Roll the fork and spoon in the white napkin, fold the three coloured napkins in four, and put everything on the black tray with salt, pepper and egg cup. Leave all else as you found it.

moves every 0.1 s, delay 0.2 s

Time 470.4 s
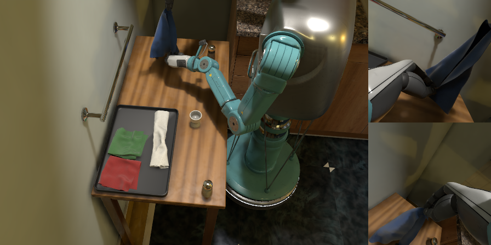C553 R485693539486599510506491599000t515543622i521555625m505554624e541635557 L486743525474540588596500529000t513461625i518451625m505452625e554734425

hold
hold
hold
hold
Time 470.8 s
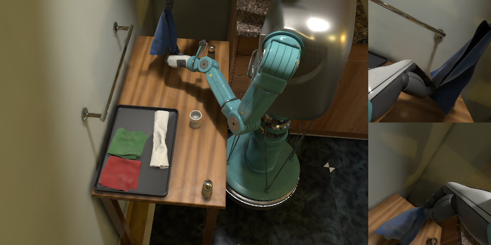C553 R485693539486599510506491599000t515543622i521555625m505554624e541635557 L486744525474540588596500529000t513461625i518451625m505452625e554734425

hold
hold
hold
hold
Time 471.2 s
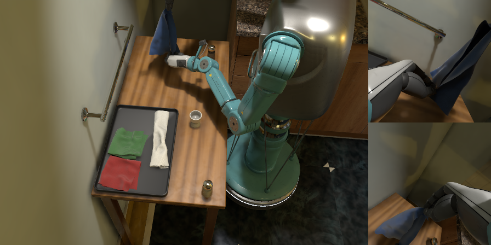C553 R485693539486599510506491599000t515543622i521555625m505554624e541635557 L486744525474540588596500529000t513461625i518451625m505452625e554734425

hold
hold
hold
hold
